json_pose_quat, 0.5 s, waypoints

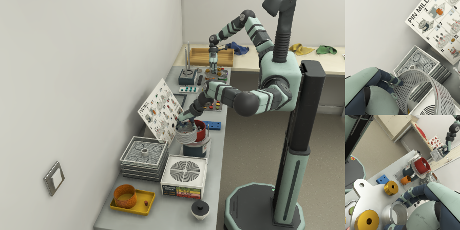R 390 -444 272, 0 0 -100, -1 100 0, 35, tips 13 15 104, 20 62 106, 5 63 105, -9 36 47. L 470 259 290, 0 1 -100, -100 1 0, 49, tips 12 3 105, 13 -81 106, 5 -37 62, -7 -28 56. Base. Camera 263 1377 1118, 19 -81 -55, -98 -20 -5
{"right": {"position": [0.390, -0.444, 0.272], "rotation": [0.001, -0.006, 1.000, 0.001], "gripper": 0.035, "thumb": [0.013, 0.015, 0.104], "index": [0.020, 0.062, 0.106], "middle": [0.005, 0.063, 0.105], "ring": [-0.009, 0.036, 0.047]}, "left": {"position": [0.470, 0.259, 0.290], "rotation": [0.002, -0.704, 0.710, 0.002], "gripper": 0.049, "thumb": [0.012, 0.003, 0.105], "index": [0.013, -0.081, 0.106], "middle": [0.005, -0.037, 0.062], "ring": [-0.007, -0.028, 0.056]}, "base": [0.000, 0.000, 0.000]}

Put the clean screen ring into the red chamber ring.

{"right": {"position": [0.390, -0.445, 0.273], "rotation": [0.000, -0.007, 1.000, -0.001], "gripper": 0.020, "thumb": [0.015, 0.046, 0.094], "index": [0.018, 0.047, 0.102], "middle": [0.005, 0.047, 0.099]}, "left": {"position": [0.455, 0.124, 0.286], "rotation": [-0.005, -0.703, 0.711, -0.006], "gripper": 0.069, "thumb": [0.013, 0.017, 0.100], "index": [0.013, -0.095, 0.101], "ring": [-0.008, -0.028, 0.056]}}
